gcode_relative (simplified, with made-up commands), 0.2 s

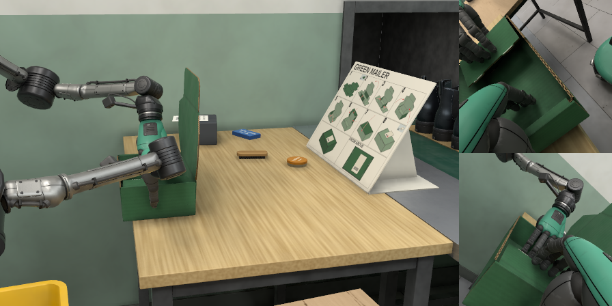R 457 -138 812, 6 47 -88, 12 87 47, 64, tips 15 7 124, 21 85 125, 4 86 125, -12 81 122, -28 83 109. L 489 53 775, 4 13 -99, 20 97 13, 96, tips 15 12 123, 20 -101 126, 4 -106 125, -13 -107 121, -28 -104 102. Base. Camera 231 -1189 1211, 34 89 -29, 93 -36 0

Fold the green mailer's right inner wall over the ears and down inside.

T1 G91 G1 X-0.2 Y-0.1 Z-4.5 A-3.8 B0.6 C-0.5 S53.7
T1 M100 (thumb) 0.0 2.4 0.0
T1 M100 (index) 0.0 -1.5 0.5
T1 M100 (middle) 0.0 -1.1 0.1
T1 M100 (ring) 0.0 -1.4 0.0
T1 M100 (little) 0.2 -1.4 -0.3
T2 G91 G1 X0.0 Y0.2 Z3.7 A0.0 B0.0 C0.0 S80.8
T2 M100 (thumb) 0.0 -9.2 1.2
T2 M100 (index) 0.0 9.3 0.6
T2 M100 (middle) 0.2 7.0 -0.9
T2 M100 (ring) 0.0 9.4 0.0
T2 M100 (little) 0.1 6.2 3.4
